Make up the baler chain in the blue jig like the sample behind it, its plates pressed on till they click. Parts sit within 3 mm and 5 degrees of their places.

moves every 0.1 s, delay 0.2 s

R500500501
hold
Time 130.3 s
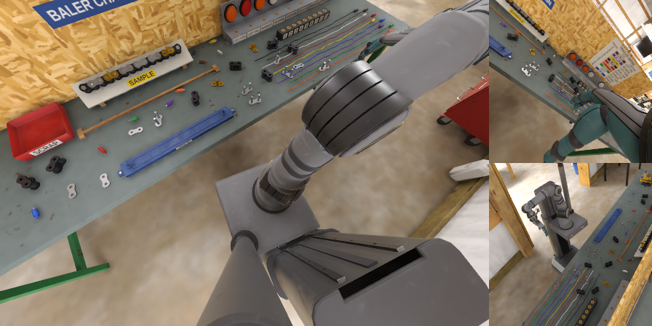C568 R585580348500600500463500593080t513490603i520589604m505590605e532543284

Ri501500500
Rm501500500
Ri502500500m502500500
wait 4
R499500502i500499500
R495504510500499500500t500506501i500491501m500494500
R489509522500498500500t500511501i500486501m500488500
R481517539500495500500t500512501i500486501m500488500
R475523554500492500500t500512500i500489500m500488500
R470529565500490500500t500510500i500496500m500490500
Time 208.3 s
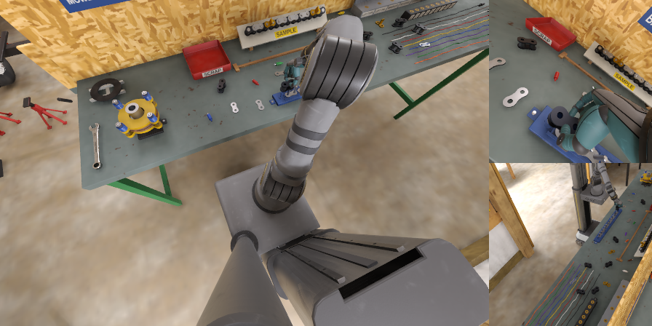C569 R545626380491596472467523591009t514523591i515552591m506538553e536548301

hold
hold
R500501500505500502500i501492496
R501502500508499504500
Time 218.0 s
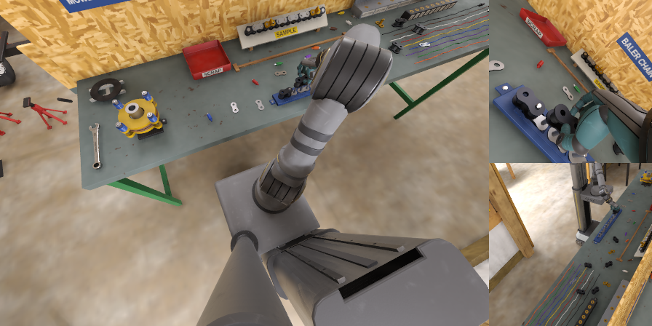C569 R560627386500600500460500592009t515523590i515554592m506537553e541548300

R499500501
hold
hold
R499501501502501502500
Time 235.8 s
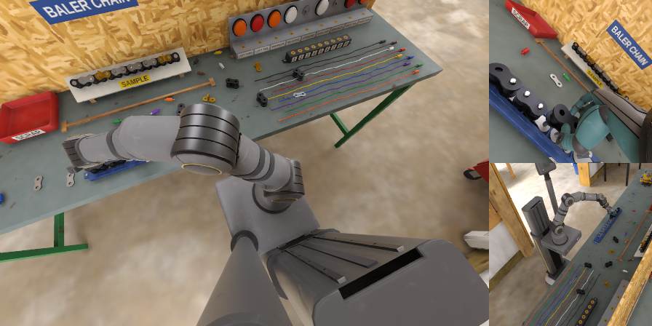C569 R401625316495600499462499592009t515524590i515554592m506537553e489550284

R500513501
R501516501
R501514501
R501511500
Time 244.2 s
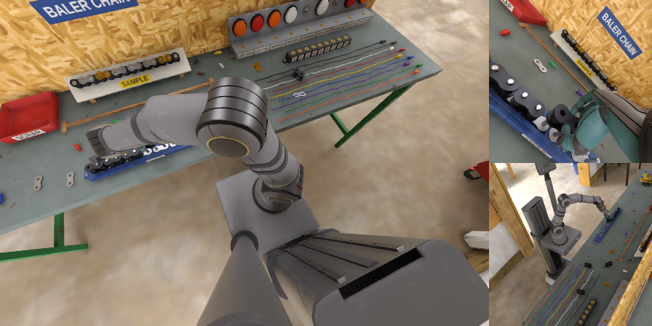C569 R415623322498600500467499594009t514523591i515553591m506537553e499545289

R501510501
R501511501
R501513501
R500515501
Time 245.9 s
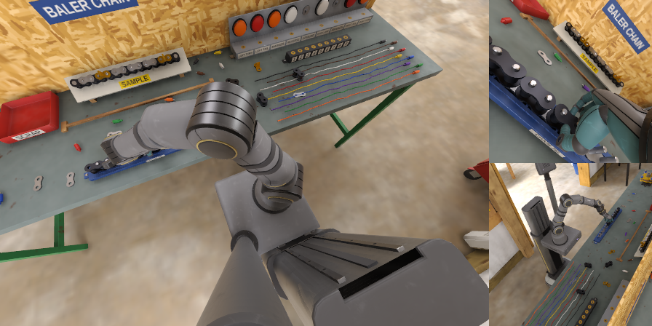C569 R415633322498600500467499594011t514522591i514555592m506537554e495547290

R533478518499508500500t499496500m500499504
R552485529499514499500t500498500m500499506
R565491537499519499500i500502500m500499506
R571496542500523499500m500500505
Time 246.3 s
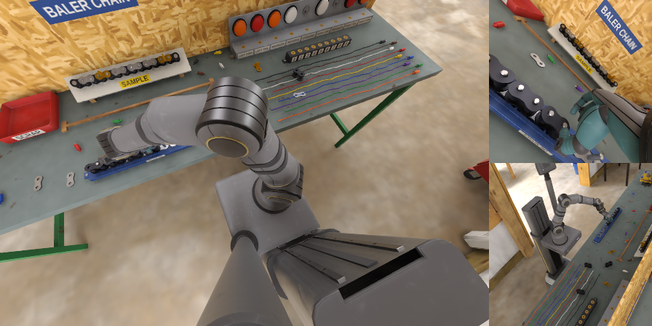C569 R419626324498600500470499595018t513517591i514560591m506537555e500544289

R571499546500526499500
R568500551500529499500
R565500555499531499500
R564500557499532499500
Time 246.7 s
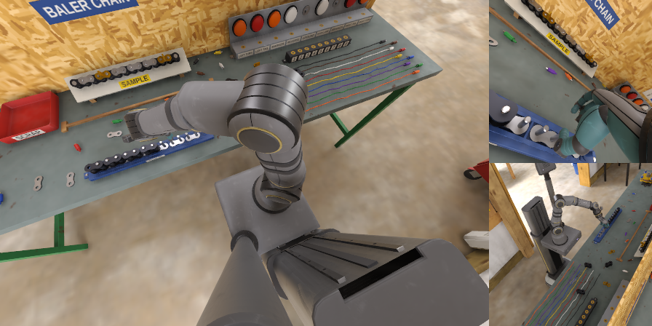C569 R440624337498600500493500600019t514517591i514562591m506536562e511540289

R566500556499532499500
R568500553500531499500
R571500549500529499500
R574500545500528499500
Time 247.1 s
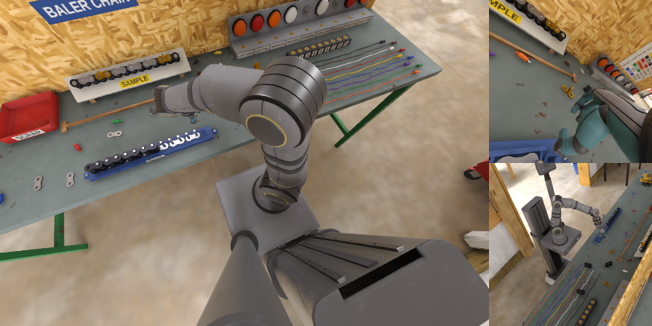C569 R461624355499600499527501596019t514517591i514562591m506536562e515539291

R576500541500527499500
R578500536500526499500
R579501532500524499500
R579502525501522499500
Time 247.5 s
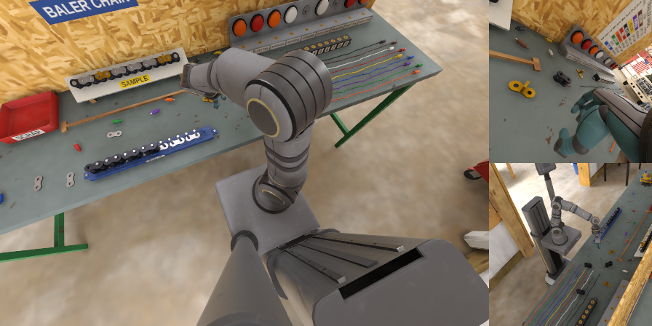C569 R487624371499600499559501581019t514517591i514562591m506536562e517539295

R576504519501520500500
R566508515501516500500
R552513513500513500500
R533516511500509499500
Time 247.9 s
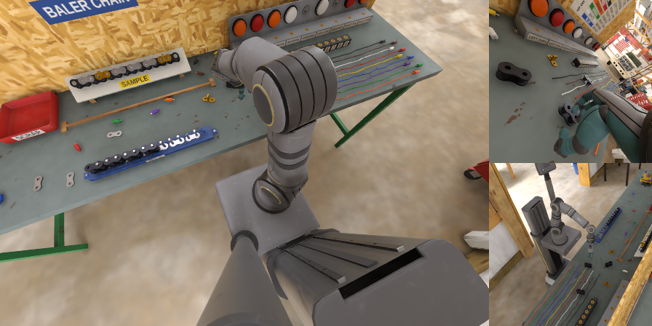C569 R509625379499600500575501566019t514517591i514562591m506536562e519539297

R518517507
R507512504
R503507501500501500500
hold
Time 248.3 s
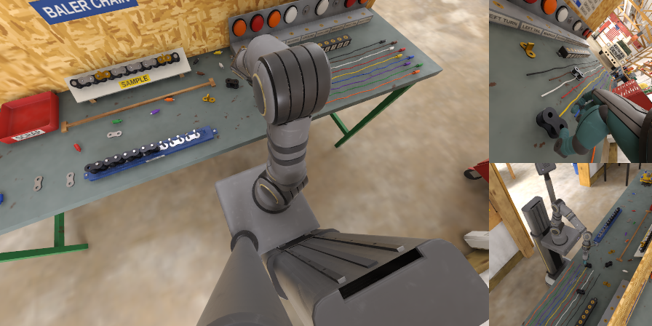C569 R522629382500600500583500556019t514517591i514562591m506536562e517541301

hold
hold
hold
hold
hold
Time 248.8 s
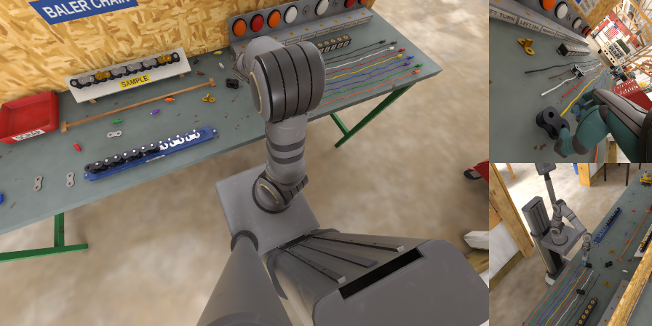C569 R523631383500600500583500556019t514517591i514562591m506536562e517541302

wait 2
R498504503
R496509505
R495514505
R497517504
R498515503
R500511502
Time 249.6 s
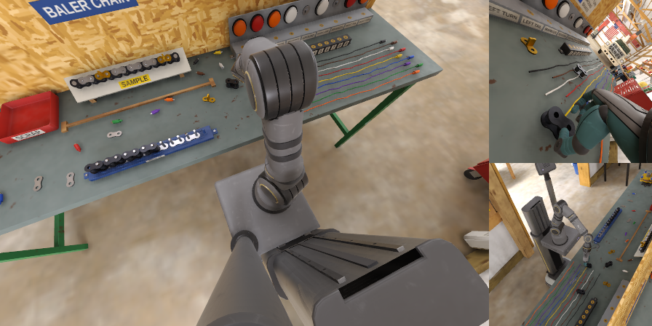C569 R522634384500600500583500555019t514517591i514562591m506536562e515542304

hold
R500502500
hold
R500500500
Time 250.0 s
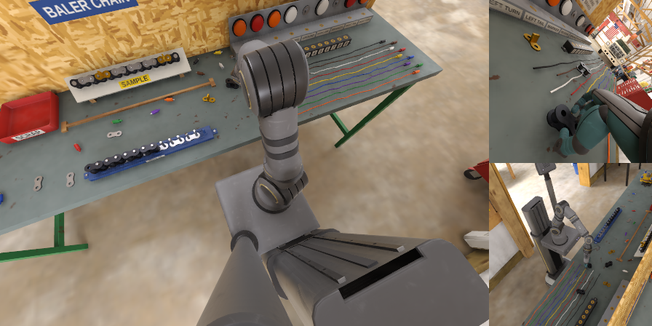C569 R521637384500600500583500555019t514517591i514562591m506536562e513543306

hold
hold
Rt500506499i500495500
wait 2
Ri501495500
Rt500496500
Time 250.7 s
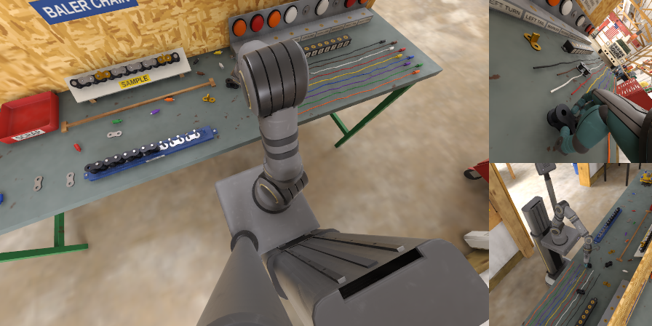C569 R521638384500600500583500556014t514521590i514558591m506536562e513543306

Rt500496500i500499500
Rt500501499i500499499
Rt501505499i501496498m500500498
Rt501508498i501493497m500500497
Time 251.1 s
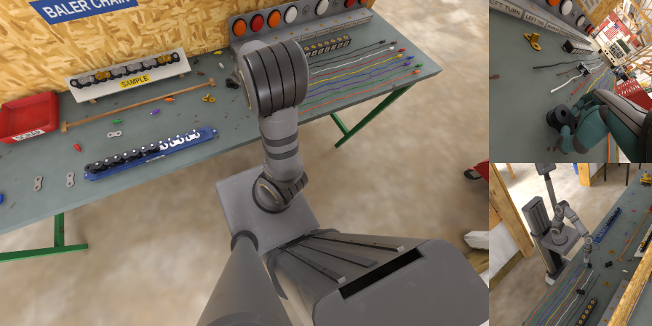C569 R521638384500600500583500556013t514520590i515555591m506536562e513543306

hold
R500494500t501507498i501493498m500500497
R500482500500499500500m500500497
R494469498500496500500t500507498
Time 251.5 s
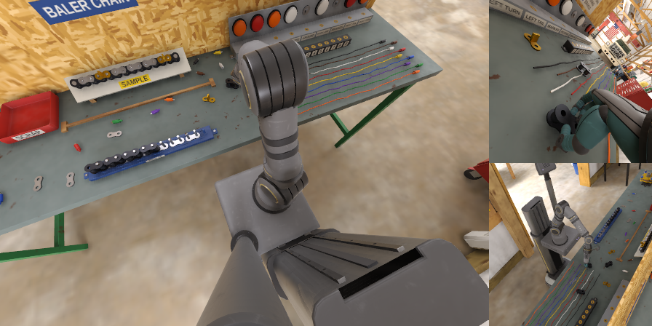C569 R521638384500600500583500556010t514522590i515553590m506536559e513543306

R484457494500491500500i501492497m500500497
R467457490500485500500
R446465488500480500500
R430478485500476500500m500500498
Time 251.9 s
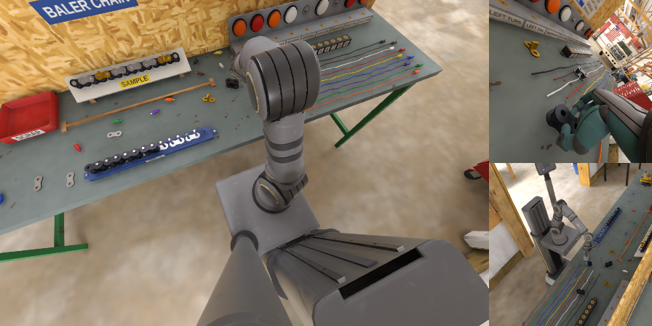C569 R520630383500600500581500558009t514523590i515554592m506537556e516541302

R420488482500474500500
R418495476500472500500
R419498471500471500500m500501499
R421499466500470500500
